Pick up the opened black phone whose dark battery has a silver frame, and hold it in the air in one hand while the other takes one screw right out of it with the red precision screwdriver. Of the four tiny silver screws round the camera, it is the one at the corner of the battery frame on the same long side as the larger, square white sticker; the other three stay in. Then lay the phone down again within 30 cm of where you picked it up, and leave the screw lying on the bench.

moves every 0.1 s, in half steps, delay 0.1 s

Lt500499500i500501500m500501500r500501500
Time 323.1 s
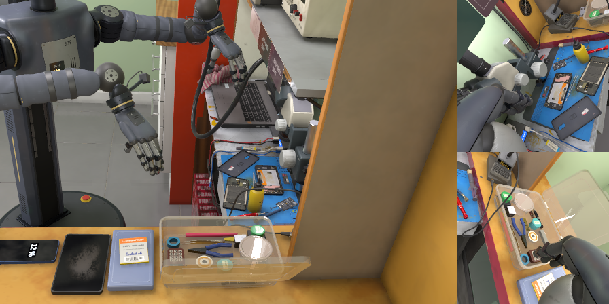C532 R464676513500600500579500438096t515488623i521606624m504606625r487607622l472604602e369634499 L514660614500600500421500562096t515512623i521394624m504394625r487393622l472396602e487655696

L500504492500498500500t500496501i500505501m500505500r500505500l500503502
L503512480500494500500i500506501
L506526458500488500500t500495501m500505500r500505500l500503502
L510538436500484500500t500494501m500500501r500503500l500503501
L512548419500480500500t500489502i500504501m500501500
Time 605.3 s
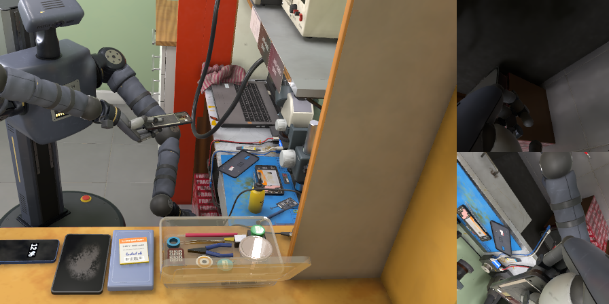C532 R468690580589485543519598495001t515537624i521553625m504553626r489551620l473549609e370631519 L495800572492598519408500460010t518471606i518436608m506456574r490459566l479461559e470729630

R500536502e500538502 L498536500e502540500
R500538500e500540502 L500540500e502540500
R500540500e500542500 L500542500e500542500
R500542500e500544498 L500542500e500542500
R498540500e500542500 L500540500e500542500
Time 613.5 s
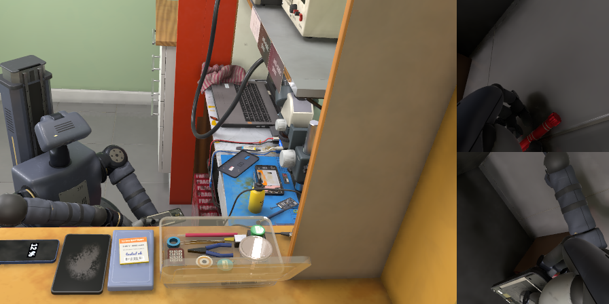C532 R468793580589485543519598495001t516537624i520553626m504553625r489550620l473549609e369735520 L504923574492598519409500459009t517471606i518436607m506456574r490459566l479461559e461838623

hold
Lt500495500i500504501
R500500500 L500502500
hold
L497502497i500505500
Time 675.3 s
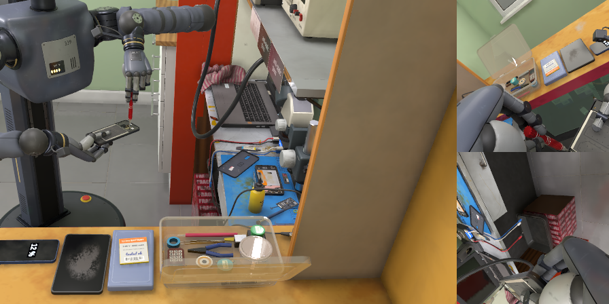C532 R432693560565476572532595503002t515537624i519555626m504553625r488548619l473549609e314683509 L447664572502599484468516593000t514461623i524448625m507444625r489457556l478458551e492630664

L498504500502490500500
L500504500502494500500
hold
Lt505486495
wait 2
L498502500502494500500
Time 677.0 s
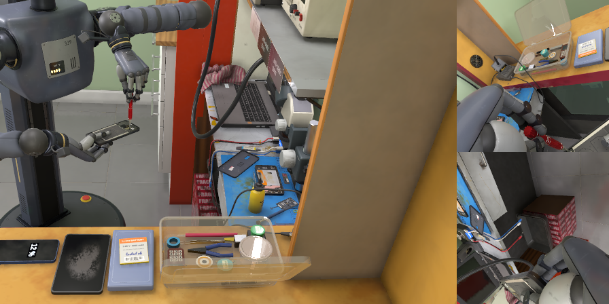C532 R432693560565476572532595503002t515537624i519555626m504553625r488548619l473549609e314683509 L446664572506599488431513572000t515461624i525448625m507445625r489457556l478458551e489622647

L496504499502472500500e481466468
L498504500500472500500e476456473
L498504501500474500500e473454477
L498504501502474500500e472454479
L498502500502474500500e468454478
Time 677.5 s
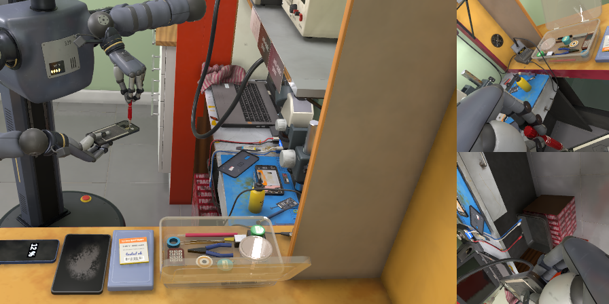C532 R432693560565476572532595503002t515537624i519555626m504553625r488548619l473549609e314683509 L446664571509599490416513553000t515461624i525448625m507445625r489457556l478458551e483613640

L497502497502474500500e467456477
L496502499502474500500i498503499e467458477
L498502500500478500500e471466483
L498504500500484500500e478476488
hold
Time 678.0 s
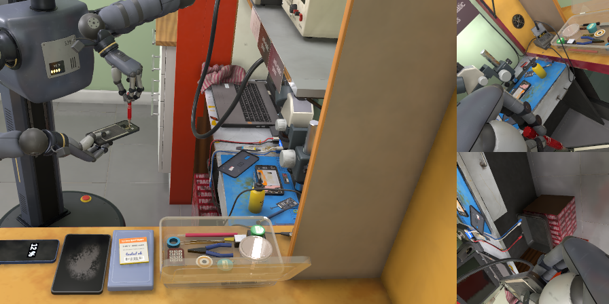C532 R432693560565476572532595503002t515537624i519555626m504553625r488548619l473549609e314683509 L445664571510599493406512533000t517461624i524448625m507444625r489457556l478458551e475602635

hold
L500502502500498500500
hold
hold
L500504500500504500500t502486495
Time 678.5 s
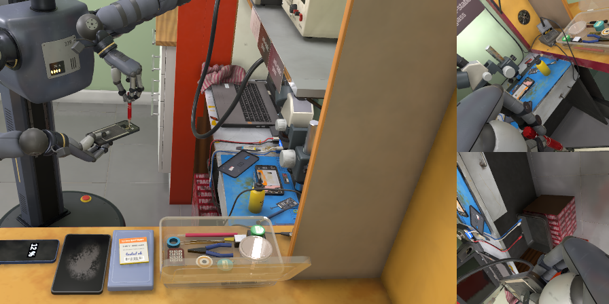C532 R432693560565476572532595503002t515537624i519555626m504553625r488548619l473549609e314683509 L445664571511599493405512529000t517461624i524448625m507444625r489457556l478458551e474600634

L500504500500508500500
L501504502500514502500
Rt498528487m500495498r501498500 L500504502500518502500
L500504502498520500500t501486495
L500504502498520500500
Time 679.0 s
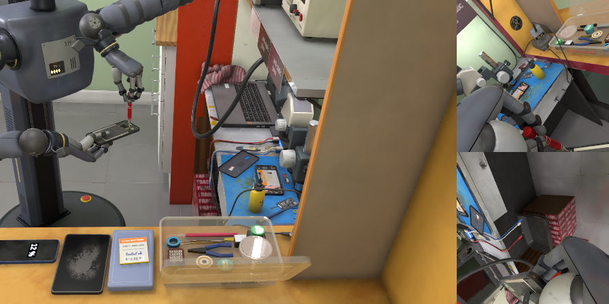C532 R432693560565476572532595503002t515537624i519555626m504553625r488549620l473549609e314683509 L445664571510599492408512538000t517461624i524448625m507445625r489457556l478458551e476601637

L500504502498520500500
L501504504498520500500
L501502504498518500500t499486495i499503499
R501496502m501496499 L499504504498520500500
L500504502499520498500
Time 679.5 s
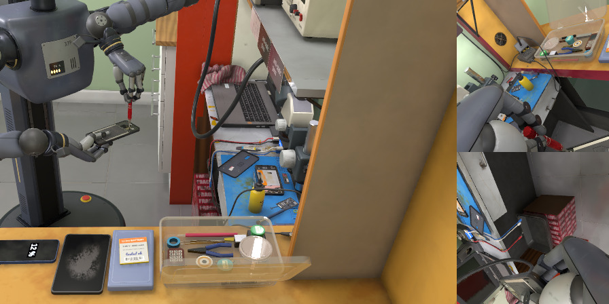C532 R432693560565476572532595503002t515537624i519555626m503553625r488549620l473549609e314683509 L446664572509599489417514554000t517461624i524448625m507445625r489457556l478458551e479603643

L500504502499518498500e509504521
L500504502498516500500
L500502502500512500500
Rm500495498r500497498
Lt498487495
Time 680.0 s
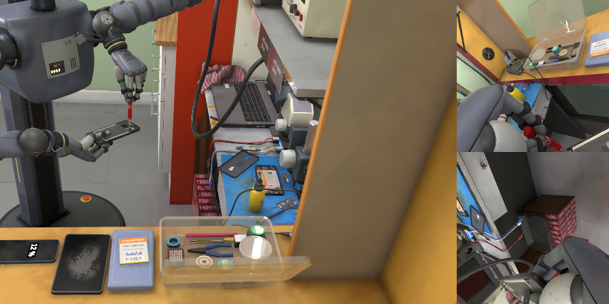C532 R432692560565476572532595503002t515537624i519555626m504553626r488549620l473549609e314683509 L446664572509599486426516565000t517460624i524447625m507445625r489457556l478458551e482605649

hold
hold
R500496500500500502500 L500502502
R500496500499500506500 L500500502
R500496502496500507500 L500496502
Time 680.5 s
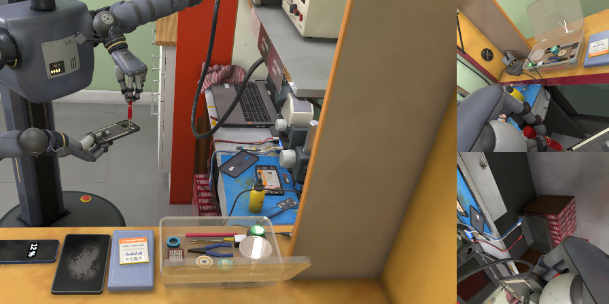C532 R432692560565477572531595503002t514537624i519555626m503553626r488549620l473549609e314682509 L446664572509599486426516566000t517461624i524447625m507445625r489457556l478458551e482605649

R500496502496500509500 L498494500t497487495i499503499
R500498502498500508500 L498490500
R500500502499500506500 L500490500
R500500500499500504500t500528488i500480491m501496498 L500490500
L500492500
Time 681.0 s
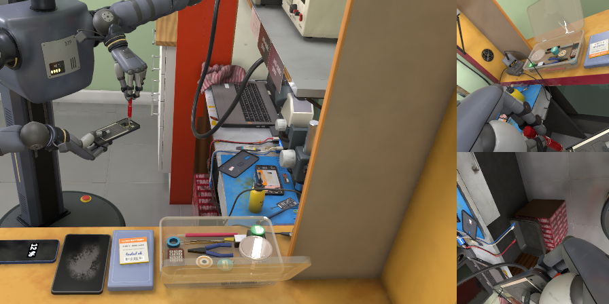C532 R432692561567484573524597500001t514537624i520554625m503553626r488550620l473549609e316681507 L446662572508599486426515566000t517461624i524447625m507444625r489457556l478458551e482604650

L502496500
L502498499t495492497i500501500m499508496
hold
L500500500
Lm499509496
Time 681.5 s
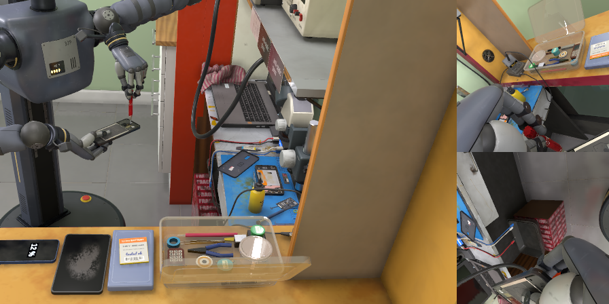C532 R432692560567485573523597499002t514537624i520554626m504553626r488550620l473549609e316681507 L446661572508599486426516566000t516461624i524447625m506444625r489457556l478458551e482604650

hold
hold
hold
Rt501528487m500495497 L500500500498500500500
L498500500
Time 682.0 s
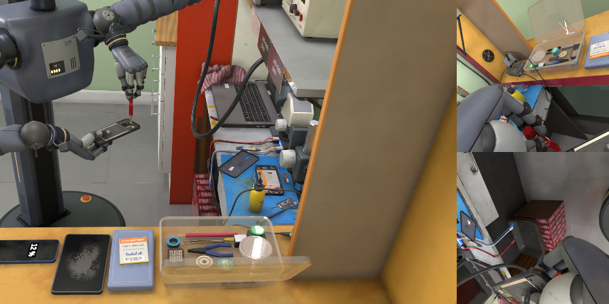C532 R432692560567485573523597499002t514537624i520554626m504553626r488550620l473549609e316681507 L446661572508599486426516566000t515461624i524447625m505445625r489457556l478458551e482604650

L498500500496500499500
L498500500
L498502500498500500500
L496502499498500500500
hold
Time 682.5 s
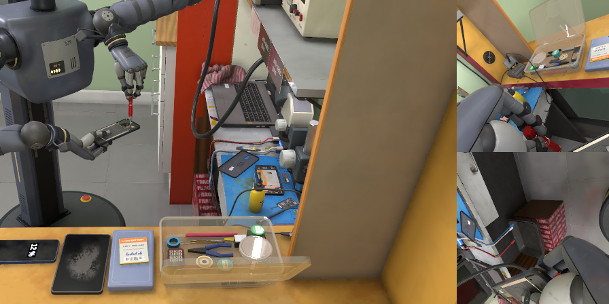C532 R432692560567485573523597499001t514537624i520554626m503553625r488550620l473549609e316681507 L446662572509598484426518565000t515461624i524447625m505445625r489457556l478458551e482604650

hold
L500500502
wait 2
L500500500
L499500498
hold
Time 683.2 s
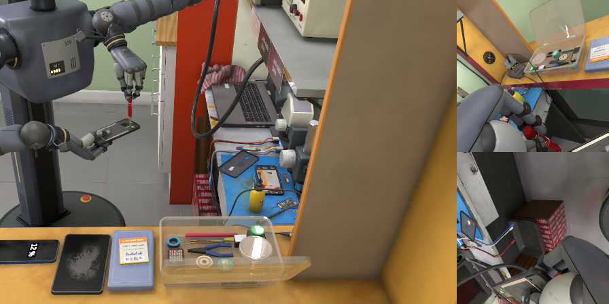C532 R432692560567485573523597499001t514537624i520554626m503553625r488550620l473549609e316681507 L445662572509598483426518565000t515461624i524447625m505445625r489457556l478458551e482605650

hold
Rm501496498r501495497
L500502502
hold
L500500500
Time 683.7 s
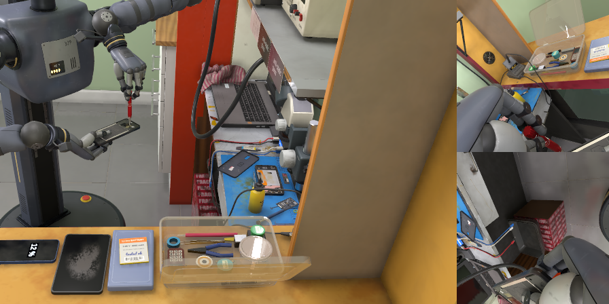C532 R432692560567485573523597499001t514537624i520554626m503553626r488550620l473549609e316681507 L445662571509598483426518565000t515461624i524447625m505445625r489457556l478458551e482605649

Rt502527488m500495498
hold
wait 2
L498500501
hold
L500502500
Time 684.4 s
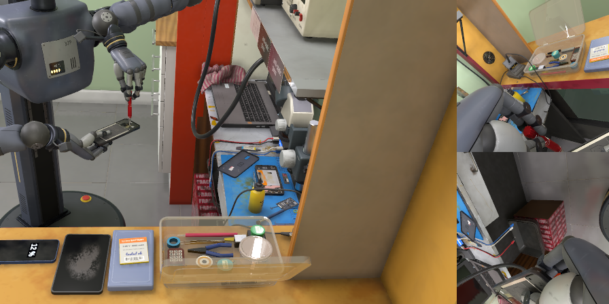C532 R432692560567485573523597499001t514537624i520554626m503553626r488550620l473549609e316681507 L445662571509598483426518565000t515461624i524447625m505445625r489457556l478458551e482605649

L500502500
L500504500
L500504502
L500506502
L500506500
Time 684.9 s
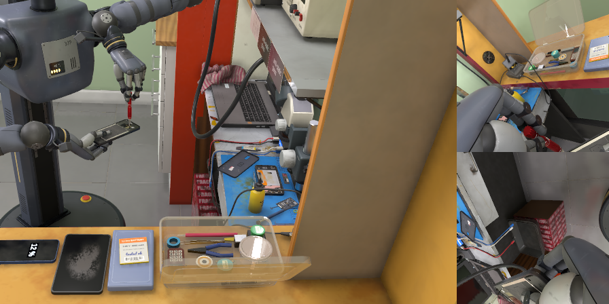C532 R432692560567485573523597499002t514537624i520554626m503553626r488550620l473549609e316681507 L445663571509598483427518565000t515461624i524447625m505445625r489457556l478458551e482605649

L500508500
L500508500
Rm501496498r501497499 L500508502
hold
Lt497490496i499502499m500509495
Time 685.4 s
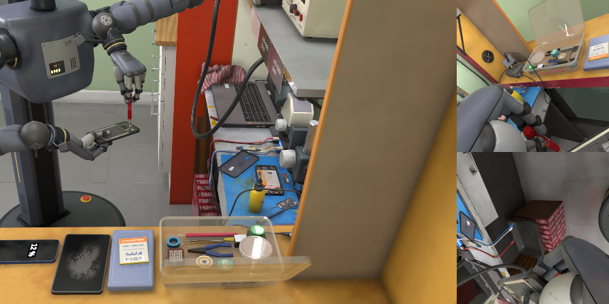C532 R432692560567485573523597499002t515537624i520554626m503553626r488550619l473549609e316681507 L445665571509598483426518565000t515461624i524447625m505445625r489457556l478458551e482606648

L500502500t497489496i499503499m500510495
Lt497487495i499504498m500511494
hold
hold
L500502500500506500500i499502499
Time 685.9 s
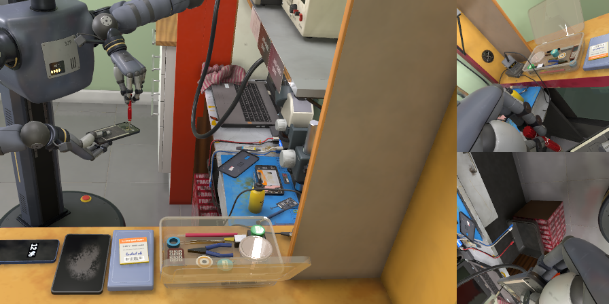C532 R432692560567485573523597499002t515537624i520555626m503553626r488550620l473549609e316681507 L445665571509598483426518565000t515461624i524448625m505445625r489457556l478458551e482606648

L500502500500510500500
L501502502498514500500
L501502502500518500500e508506527
L500502502500520498500
L500500502500518498500
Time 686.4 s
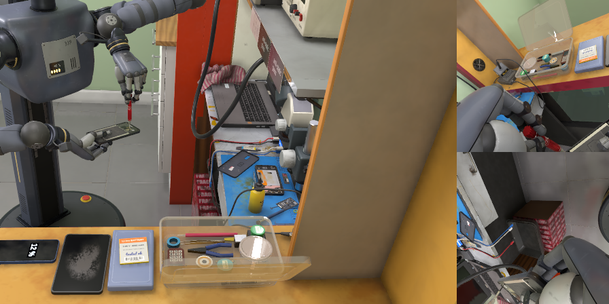C532 R432692560567485573523597499002t515537624i520555626m503553626r488550620l473549609e316681507 L445665571508598482435518573000t515461624i524448625m505445625r489457556l478458551e484607652

L500502502500520498500
L502502500500520500500
L501502502500520500500
L500502502500520498500
L500502500500520498500
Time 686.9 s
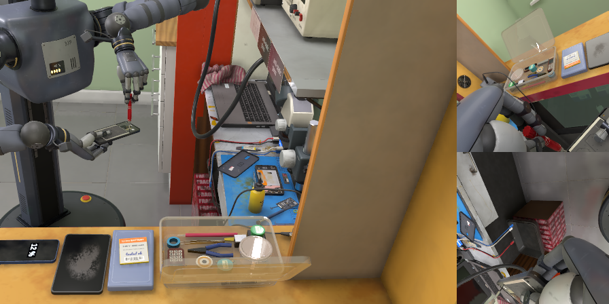C532 R432692560567485573523597499002t515537624i520554626m503553626r488550620l473549609e316681507 L445665572506598481449519584000t515461624i524448625m505445625r489457556l478458551e486611659

L500500500500518498500
L502500500500516500500
L500500502500512500500
hold
L500502500t496487495i499503499m500510495
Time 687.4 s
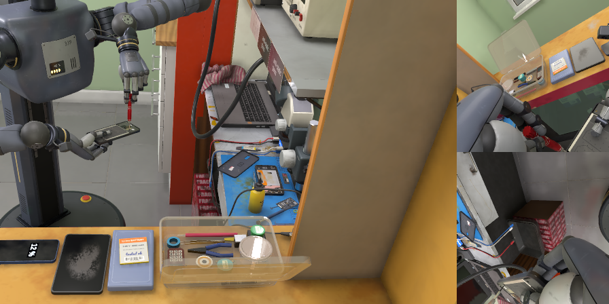C532 R432692560567485573523597499002t515537624i520554626m503553626r488550620l473549609e316681507 L445665572504598481462519590000t515461624i524448625m505445625r489457556l478458551e488614664

Lt496490496i499502500m501508496
Lt497491497i499501500
L500500500t497489496i499502499
L500494502t498487495i499503498m499510495
L498490501
